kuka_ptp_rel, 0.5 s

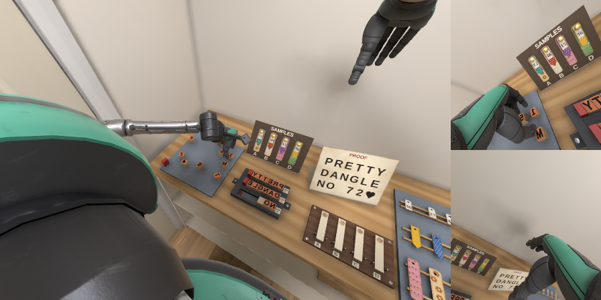R joints 110 11 -85 77 -109 86 -115, 553 52 1224, 0 0 -100, 100 0 0, 96, tips 15 -12 123, 21 106 124, 4 106 125, -13 107 122, -28 104 102. L joints 22 72 -43 118 30 -59 65, 445 318 886, -1 0 -100, -98 -22 1, 25, tips 15 -19 124, 15 -74 126, 6 -43 74, -10 -41 66, -21 -39 59. Torso joints 334. Base. Head 37 46. Camera 84 49 1389, 52 42 -74, 60 -80 -3

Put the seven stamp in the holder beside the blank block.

R: PTP_REL {A1 -0.06, A2 -0.09, A3 -0.03, A4 -0.26, A5 0.00, A6 -0.08, A7 -0.15}
L: PTP_REL {A1 -3.21, A2 16.79, A3 -6.21, A4 2.12, A5 39.42, A6 31.14, A7 -60.30}
L: GRIP(24.7)
